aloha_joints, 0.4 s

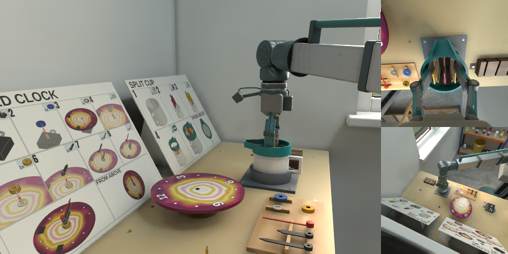R joints -43 95 188 168 0 -95 -47, 646 552 101, 0 0 -100, 100 -1 0, 61. Torso joints 616. Camera -163 440 312, 90 38 -20, 39 -92 -1
[-0.748, 1.661, 0.188, 0.168, -0.002, -1.665, -0.813, 0.63, 0.616]

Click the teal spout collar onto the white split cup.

[-0.748, 1.665, 0.188, 0.168, -0.002, -1.669, -0.813, 0.55, 0.616]
